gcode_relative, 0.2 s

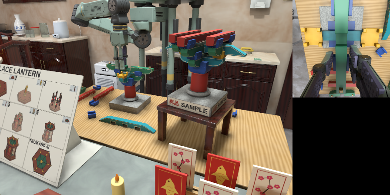R 536 219 202, 0 -1 -100, 93 37 0, 30. Base. Camera 1069 962 421, -62 -68 -39, -73 68 -2

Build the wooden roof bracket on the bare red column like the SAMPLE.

G91 G1 X0.0 Y0.0 Z19.7 A0.0 B0.0 C-0.5 S30.3
